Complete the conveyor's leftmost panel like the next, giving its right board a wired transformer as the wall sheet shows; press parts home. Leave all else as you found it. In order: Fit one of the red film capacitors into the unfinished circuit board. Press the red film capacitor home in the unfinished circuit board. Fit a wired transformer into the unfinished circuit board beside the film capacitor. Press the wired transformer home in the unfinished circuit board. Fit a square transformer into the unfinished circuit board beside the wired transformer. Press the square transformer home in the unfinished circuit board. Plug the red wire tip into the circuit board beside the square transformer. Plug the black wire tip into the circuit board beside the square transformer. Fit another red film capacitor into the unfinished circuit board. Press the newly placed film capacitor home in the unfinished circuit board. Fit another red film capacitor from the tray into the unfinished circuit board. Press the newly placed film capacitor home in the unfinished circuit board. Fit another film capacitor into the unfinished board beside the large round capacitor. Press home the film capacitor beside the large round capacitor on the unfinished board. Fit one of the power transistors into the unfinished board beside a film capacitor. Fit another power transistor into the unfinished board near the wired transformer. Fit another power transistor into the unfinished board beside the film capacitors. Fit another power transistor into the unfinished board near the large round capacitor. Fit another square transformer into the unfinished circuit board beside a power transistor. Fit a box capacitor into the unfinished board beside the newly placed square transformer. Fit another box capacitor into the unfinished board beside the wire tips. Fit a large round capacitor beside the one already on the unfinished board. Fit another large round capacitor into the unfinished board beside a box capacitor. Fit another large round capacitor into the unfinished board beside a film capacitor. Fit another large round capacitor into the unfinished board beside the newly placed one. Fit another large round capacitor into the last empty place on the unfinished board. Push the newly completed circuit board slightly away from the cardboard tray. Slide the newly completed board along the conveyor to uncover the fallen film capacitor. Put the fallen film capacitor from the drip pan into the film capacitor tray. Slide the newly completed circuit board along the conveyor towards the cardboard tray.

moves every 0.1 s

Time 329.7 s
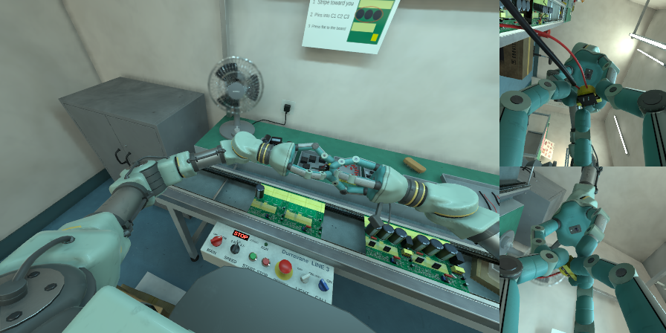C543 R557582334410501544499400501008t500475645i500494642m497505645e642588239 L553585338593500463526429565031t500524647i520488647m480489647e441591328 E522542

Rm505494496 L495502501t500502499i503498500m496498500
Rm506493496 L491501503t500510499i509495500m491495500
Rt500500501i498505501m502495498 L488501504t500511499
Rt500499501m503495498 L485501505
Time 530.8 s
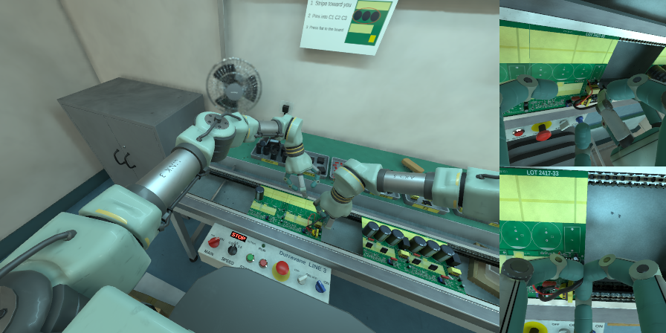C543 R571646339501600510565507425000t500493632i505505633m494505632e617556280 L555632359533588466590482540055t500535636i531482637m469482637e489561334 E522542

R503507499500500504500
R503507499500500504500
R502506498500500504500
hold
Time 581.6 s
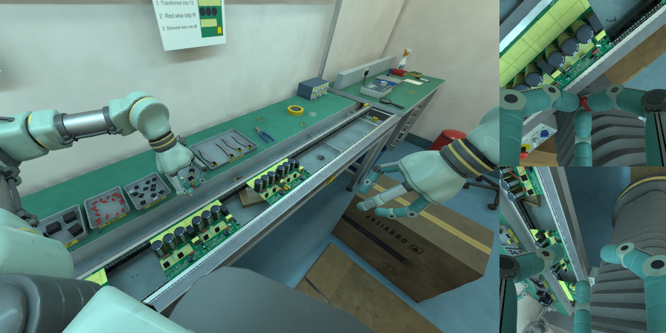C542 R569582311459590516498517402044t500469646i526515646m474515647e644534244 L462607338531594488581481556011t500514632i511494632m488494632e393550309 E522542

R496492505498508508500 L560482491504518489500
R495492506498508508500 L560482491504518489500
R495492506498508508500 L560482492505518489500
R496492506498508508500 L560482492505518489500
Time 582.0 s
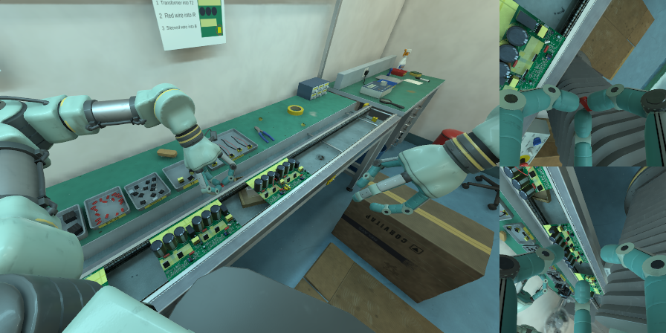C542 R565578313451585519485513402044t500469646i526515646m474515647e645535244 L487598334541590484588465531011t500514632i511494632m488494632e404546320 E522542

R496492505497508508500 L560482492506518489500
R496493505497508508500 L560482491506517489500e517496511
R496493505497508508500 L560483491506517489500
R496493505497508508500 L560483491507516488500
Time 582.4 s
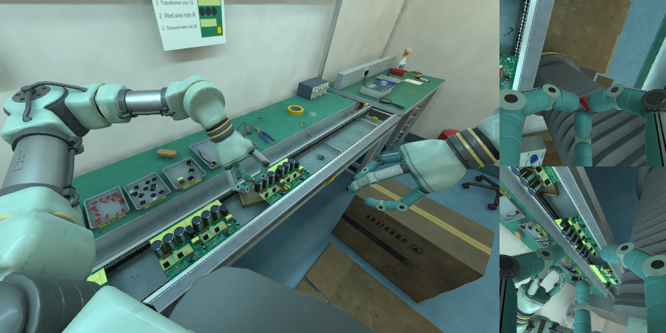C542 R563574314445580522473508404044t500469646i526515646m474515647e645537244 L508591331549585481587451507011t500514632i511494632m488494632e418543329 E522542

R496493505497507508500 L560483491507516488500i498503498
R494495506497506508500 L559482492508516488500
R493500506497505507500e486491526 L559483492508516488500
R491507506e484490529 L558491490507514489500
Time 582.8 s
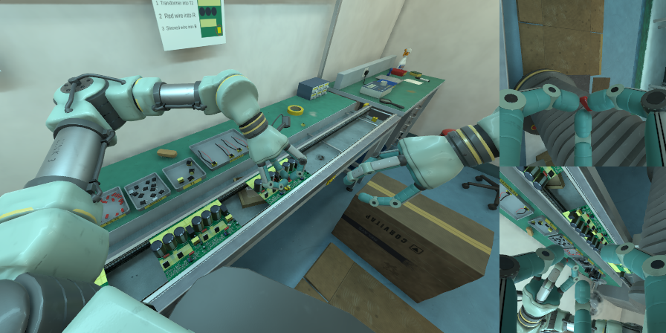C542 R559572316439576524465501406044t500469646i526515646m474515647e645538244 L530584327557579478578439484011t500514632i511494632m489494632e434542336 E522542

R490512506499502502500 L556500489506511490500
R492513505 L544511490504507494500
R495511505 L530517493
L516515496
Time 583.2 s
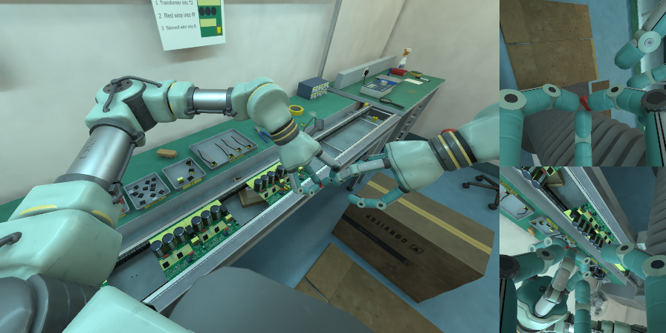C542 R555575317438575524463500407044t500469646i526515646m474515647e644539247 L546585324561575476570434472011t500514632i511494632m489494632e448545339 E522542

L507509498
hold
hold
hold
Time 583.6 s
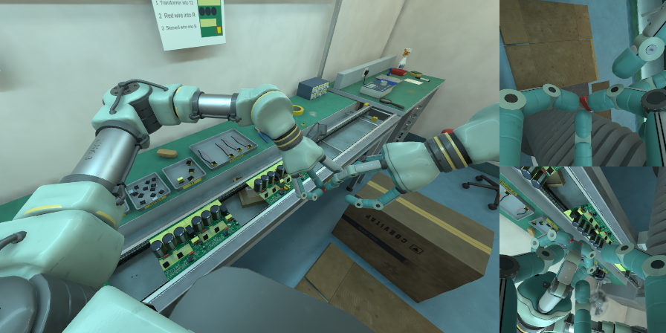C542 R555576318439575524463500407044t500469646i526515646m474515647e644539248 L548587323561575476570434472011t500514632i511494632m489494632e449546340 E522542

R503502502
hold
L502502502
L502503502
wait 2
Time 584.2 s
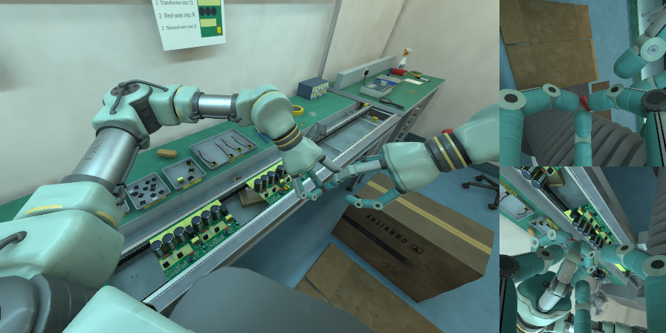C542 R555576318439575524463500407044t500469646i526515646m474515647e644539248 L548587323561575476570434473011t500514632i511494632m489494632e449546340 E522542

L503502501
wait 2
L502502501 B498500503
B493498513
B484495528
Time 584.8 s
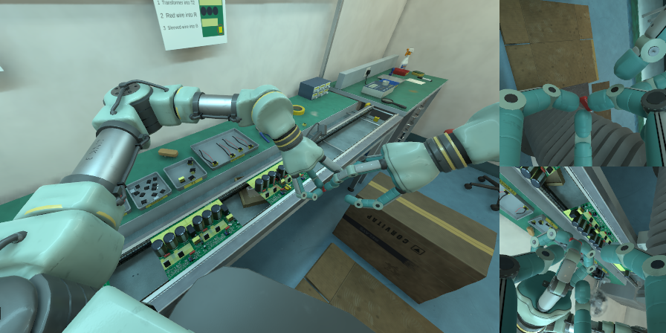C543 R555576317438575524463500407044t500469646i526515646m474515647e643539247 L548588323561575476570434473011t500514632i511494632m489494632e449546339 E522542

B475491544
R499500498 B467487558
B459482572
B454480578
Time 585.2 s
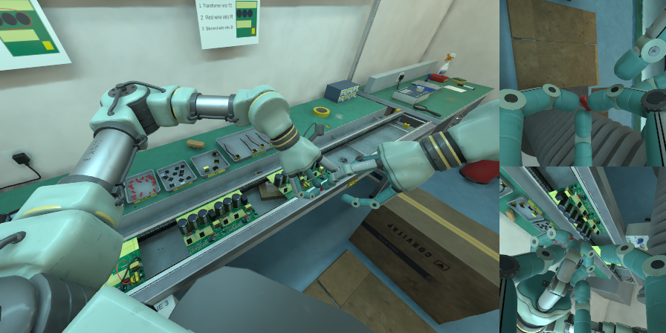C542 R553576319438575524463500407044t500469646i526515646m474515647e640539251 L546588325561575476570434472011t500514632i511494632m489494632e445547341 E522542

B455482577
B460486573
B466488567
B472491557
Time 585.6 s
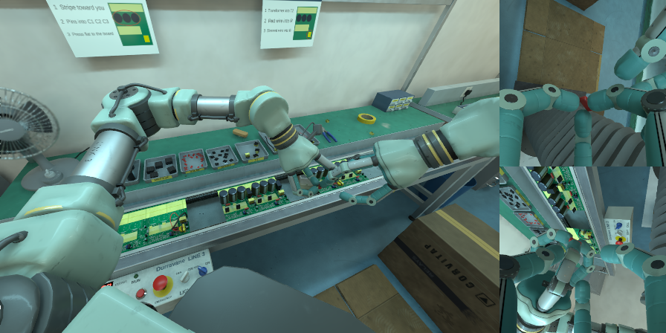C541 R553576322439575525463500407044t500469646i526515646m474515647e641540257 L547588328562575476570434472011t500514632i511494632m489494632e447549346 E522542

B479493544
B486495530
B493498515
B498502509
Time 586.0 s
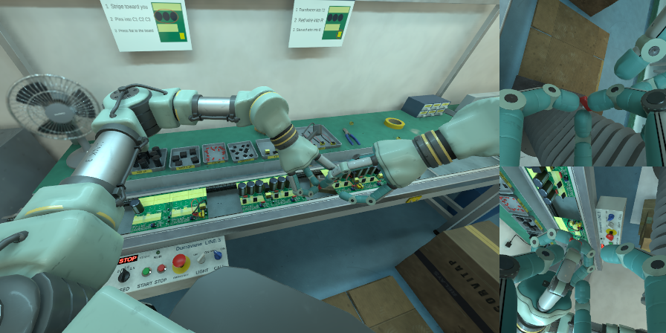C542 R553577322438575524463500407044t500469646i526515646m474515647e640540257 L546588328561575476570434473011t500514632i511494632m489494632e446549345 E522542

Lt500496498i499503499 B500508515
B499514529
B498520543
B497524554
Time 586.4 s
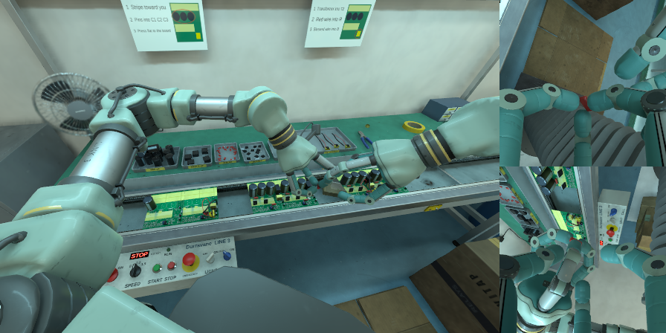C542 R551577322438575524463499407044t500469646i526515646m474515647e636539256 L544589327561576476570434473011t500514632i512494632m489493632e442549343 E522542

B496529564
B495532570
B495535575
B495535577
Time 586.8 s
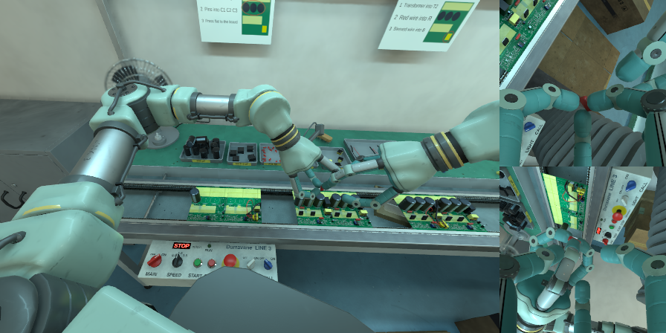C543 R555576316439576523463499407044t500469646i526515646m474515647e646538242 L548588322562574475569433474011t500514632i512494632m489493632e452545334 E522542

B494534576
B494532573
B495530567
B497527559
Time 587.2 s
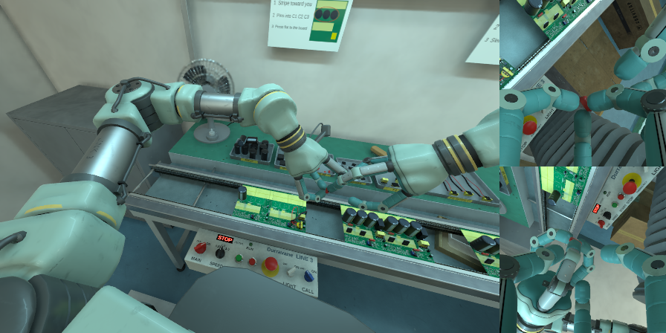C543 R556575315438575525463500407044t500469646i526515646m474515647e646539244 L549587321561575476570434472011t500514632i512494632m489493632e452544338 E522542

B498522548
B499516536
B499510522
hold
